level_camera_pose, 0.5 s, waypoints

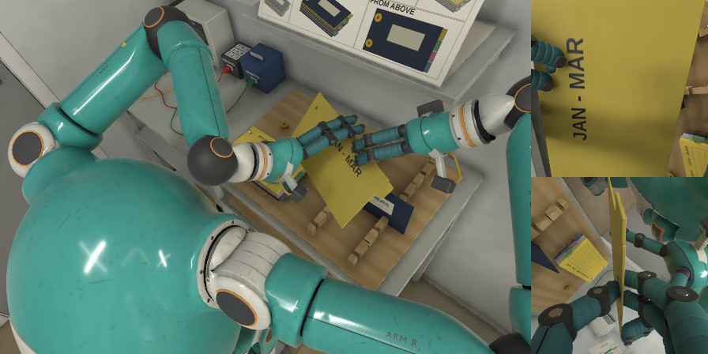R 90 459 353, -76 60 26, -65 -66 -38, 0, tips 0 -6 144, 12 7 146, -12 7 146. L 34 506 380, 73 59 35, -56 80 -19, 126, tips 0 92 135, 12 -91 136, -12 -91 136. Base. Camera 786, -13 81 58, 99 16 0
R522615338424560526435434462000t500500500i500500500m500500500 L509627345573559535444580481126t500500500i500500500m500500500 B500500500

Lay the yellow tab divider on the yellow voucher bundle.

R523615338424560527435434462000t500527483i500477487m500476487 L509627347575555537447583483126t500487509i500513509m500513509
